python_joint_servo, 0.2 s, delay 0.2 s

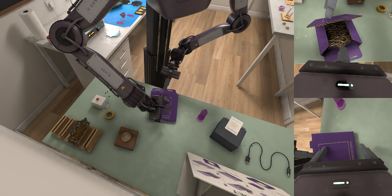R joints 19 64 -68 96 -34 6 -125, 317 -197 69, 5 60 -80, 73 -56 -38, 108. L joints 21 21 -119 94 40 -35 -149, 171 -105 56, 41 -58 -70, -83 -56 -1, 0. Torso joints 926. Base. Camera 619 -464 757, -51 26 -82, 47 88 -1
right.servo_j([0.326, 1.113, -1.188, 1.681, -0.591, 0.100, -2.181])
right.gripper.move(0.108)
left.servo_j([0.362, 0.374, -2.083, 1.637, 0.698, -0.614, -2.605])
left.gripper.move(0.000)
torso.move(0.926)
base.move(0.000, 0.000, 0.000)

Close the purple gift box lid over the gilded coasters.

right.servo_j([0.392, 1.059, -1.200, 1.578, -0.716, 0.187, -2.218])
left.servo_j([0.381, 0.385, -2.058, 1.614, 0.545, -0.619, -2.542])
base.move(0.000, 0.000, 0.001)
